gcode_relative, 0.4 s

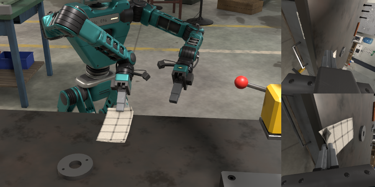R 439 -183 15, 51 -56 -66, 44 -49 75, 3. L 573 -43 62, 39 -75 -53, 25 -47 85, 0. Camera 1272 -801 619, -67 58 -46, 65 76 0

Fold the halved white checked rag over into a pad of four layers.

T1 G91 G1 X19.7 Y-22.3 Z47.7 A14.6 B13.3 C1.7 S0.0
T2 G91 G1 X0.0 Y0.0 Z0.0 A0.0 B0.0 C0.0 S0.2
